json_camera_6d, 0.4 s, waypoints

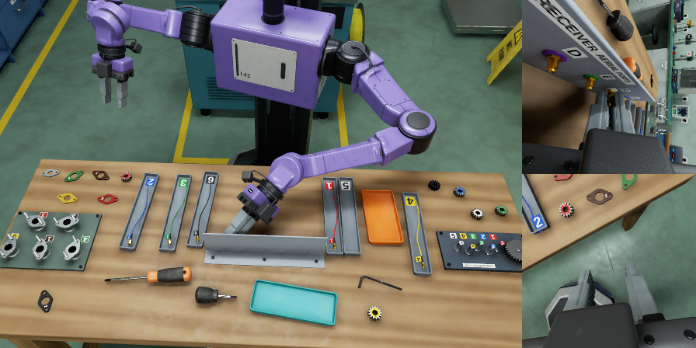R -401 -201 1186, -13 85 50, -94 -27 22, 38. L -70 146 1050, -66 75 -6, -56 -54 -63, 8. Base. Camera 950, 0 -63 -78
{"right": {"position": [-0.401, -0.201, 1.186], "rotation": [-0.319, 0.447, -0.836, -0.939, -0.266, 0.216], "gripper": 0.038}, "left": {"position": [-0.070, 0.146, 1.050], "rotation": [0.503, 0.385, -0.774, -0.556, -0.542, -0.631], "gripper": 0.008}, "base": [0.000, 0.000, 0.000]}

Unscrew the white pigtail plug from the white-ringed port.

{"right": {"position": [-0.402, -0.201, 1.187], "rotation": [-0.320, 0.445, -0.836, -0.939, -0.268, 0.216], "gripper": 0.038}, "left": {"position": [-0.070, 0.145, 1.050], "rotation": [0.406, 0.313, -0.859, -0.732, -0.452, -0.510], "gripper": 0.023}, "base": [0.000, 0.000, 0.000]}
